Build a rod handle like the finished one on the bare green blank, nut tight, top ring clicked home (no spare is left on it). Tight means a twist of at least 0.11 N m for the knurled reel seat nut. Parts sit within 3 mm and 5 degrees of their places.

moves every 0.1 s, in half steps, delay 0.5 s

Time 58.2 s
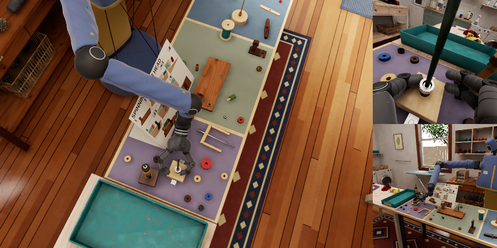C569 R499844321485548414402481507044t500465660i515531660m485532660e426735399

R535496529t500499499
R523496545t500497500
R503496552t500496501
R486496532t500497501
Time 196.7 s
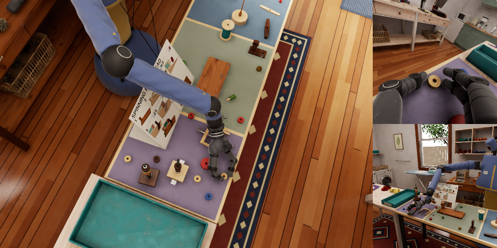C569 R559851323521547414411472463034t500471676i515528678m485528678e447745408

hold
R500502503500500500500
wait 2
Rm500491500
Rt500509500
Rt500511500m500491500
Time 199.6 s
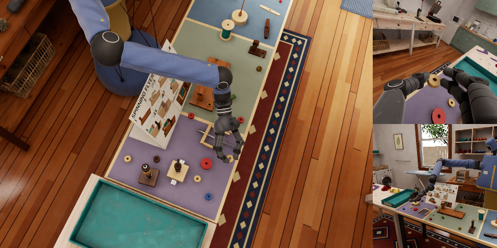C569 R559805335517547413409473468026t500476678i515528678m485523681e442720407

R397494481498514501500e455460496
R398502478500512500500e447478489
R398506475501514502500e448494486
R400504478501518502500e465482496
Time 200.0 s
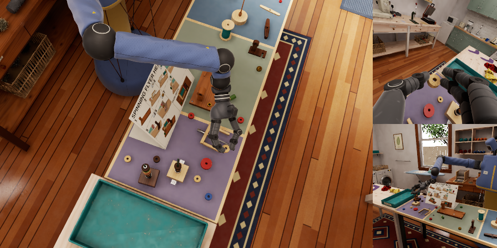C569 R548788338511547413407473474026t500476678i515528678m485523681e434709407

R416498482501522502500e496472508
R432490485498524501500e518474514
R455490488498522501500e533476518
R473490493501518502500e537478520
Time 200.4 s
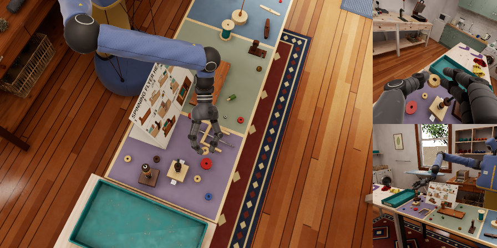C569 R523787333502547412405473483026t500476678i515528678m485523681e422702404

R486490498501512502500e527488513
R495494504e515502504
hold
hold
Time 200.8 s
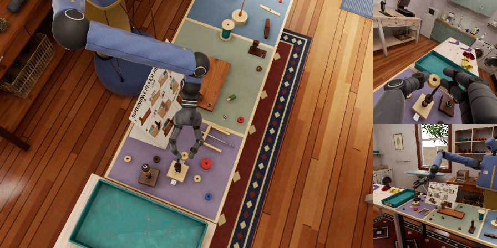C569 R508787329490547412404473496026t500476678i515528678m485523681e422695407

hold
hold
hold
R501496504
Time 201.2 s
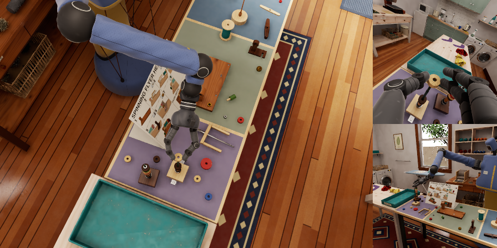C569 R505787328484547413404472502026t500476678i515528678m485523681e425692409

hold
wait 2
R498508504
R497518502
R497522502
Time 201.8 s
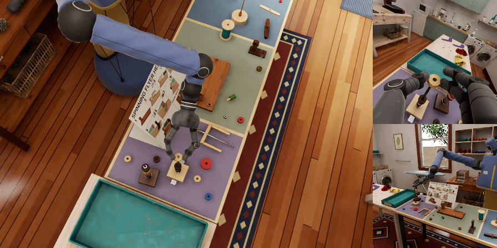C569 R506787328484547413404472502026t500476678i515528678m485523681e426692409

R498520501
R500522503
R498526504
R499532506
R500536503
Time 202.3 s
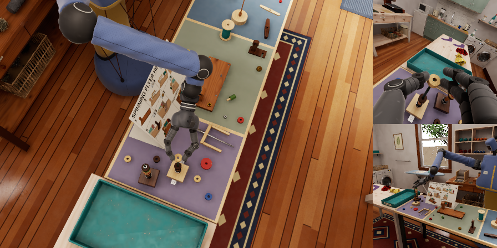C569 R505790328484547413404472502026t500476678i515528678m485523681e426694408

R500542503
R500544503
R498554504e518536494
R498562504e521542495
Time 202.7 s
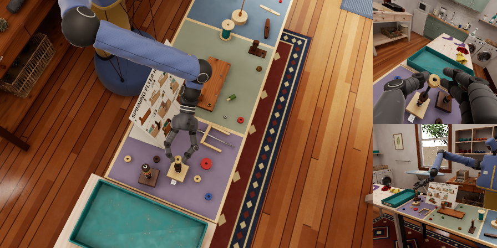C569 R505797328484547413404472502026t500476678i515528678m485523681e428698408

R498558504e519540496
R500546503
R500528503
R498518504
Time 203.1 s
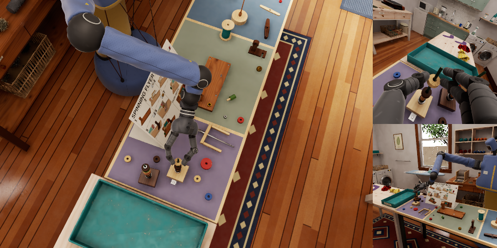C569 R505808328484547413404472503026t500476678i515528678m485522681e431704407

hold
hold
hold
R500498503
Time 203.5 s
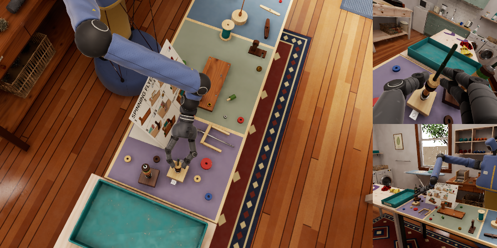C569 R505819328484547413404472503026t500476678i515528678m485522681e434710406

hold
hold
hold
Rt500505499m500492498
